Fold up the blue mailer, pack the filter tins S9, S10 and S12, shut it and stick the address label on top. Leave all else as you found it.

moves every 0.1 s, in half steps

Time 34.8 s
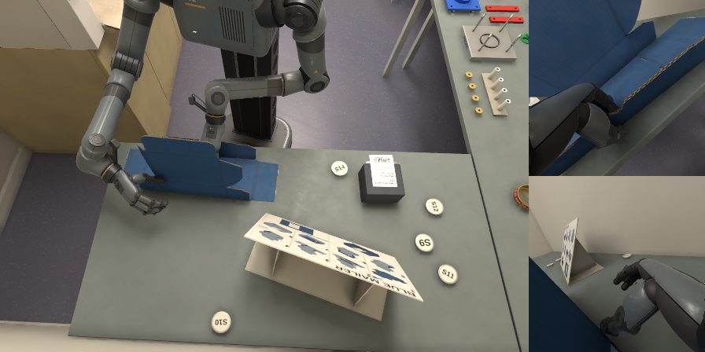C565 R417730344575564513527488405066t518507623i527590625m506590625r484590621e383705449 L451749387499600499520501598005t517463622i524443622m506441622r486440621e540715442

R514536545498476522500t499495500
R514534542495478516500t499494500 Li502480504
R512536534493480515500t498494500 Li502480504
R512532522493482515500t498503500i500498500m500496500r500495500 Lt500500499
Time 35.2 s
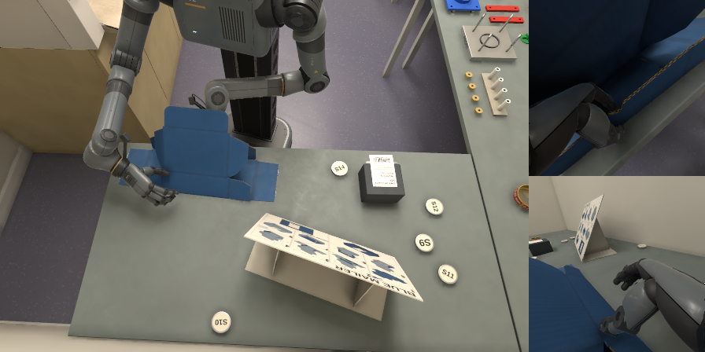C565 R420737354562576522544489411066t519507624i527590625m506590625r484590621e381705452 L451749387499600499520501598006t517463622i525441622m506440622r486440621e541715442

R509524513t498503500i500497500m500495500r501494500 Li502480504
R506522506i500497500m500495500
Ri500497500m500496500r500497500
Ri500497500 Lt500506502i501487504m500493503r500496500
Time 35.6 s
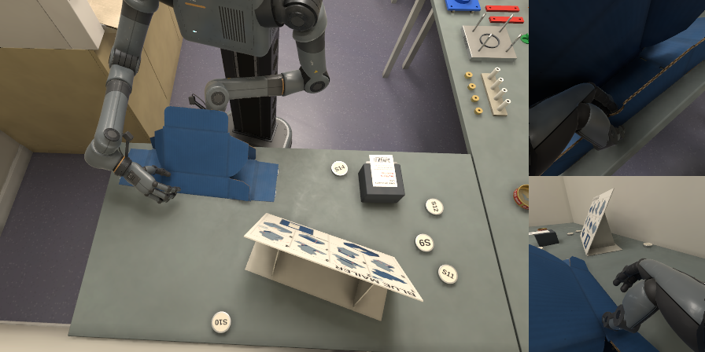C565 R420738355557579524549490413053t519516623i527587625m506584625r484584621e380705452 L451749387499600499520501598007t517464621i525440622m506440622r486440621e541715442

Ri500497500 Lt500503501i501493502m500497502r500500501
Ri500497500 Lt501497500i500497501m500498501r500497500
Rt497493501 Lt501490498i500500501m500500501r500501500
R500510493499504497500t498497501i500498500m500496500r500496500 Lt501491498r500502500
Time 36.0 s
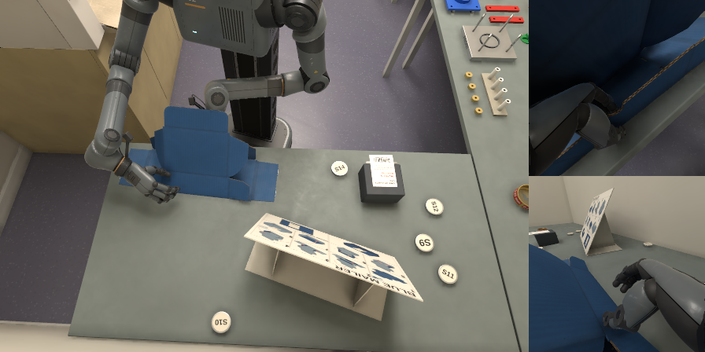C565 R420738355557578524549490413049t519517623i527583625m506583625r484583621e380705452 L451750387499600499520502598005t517464622i525443621m506442622r486438621e540715442

R488498474502514494500t498498501i500500499m500499500 Lt501495499i500498502r500503500
R475488449503522492500t498505500i500496500m500498500 L503518499507500497500t500497499i500497502r500503500
R464488430500522496500t499513498i499492499m500496499 L503508499513500494500t500499500i500495502m500497502
R456498427496520502500t499497500i500497500m500498500 L503500499519500493500t500495499i500497502m500498502
